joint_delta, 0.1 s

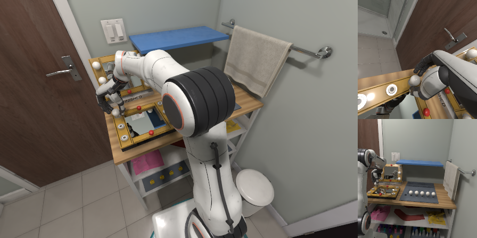R joints -14 16 91 16 54 -69, 651 248 87, 0 -1 -100, 61 79 -1, 50, tips 21 31 177, 33 102 178, 9 102 178, -14 57 94, -30 55 85. Torso joints 335. Base. Head -20 45. Camera 18 130 584, 67 -24 -71, -34 -94 0

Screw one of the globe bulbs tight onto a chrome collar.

R524554427519644276499t500500500i500500500r500500499l500500500 B500500500 E500500
